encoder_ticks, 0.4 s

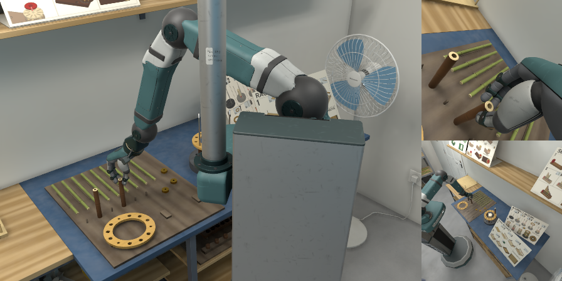R joints -71 63 97 -17 0, 241 560 966, 0 0 -100, 33 94 0, 14, tips 15 32 125, 24 62 126, 7 60 126. Torso joints 888. Base. Camera -846 -12 1764, 85 21 -48, 23 -97 -2
1244,2759,3157,1854,2046,14,15,32,125,24,62,126,7,60,126,888,0,0,2048

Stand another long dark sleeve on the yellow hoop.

1244,2759,3157,1854,2046,0,15,35,125,24,54,126,7,56,126,888,0,0,2048
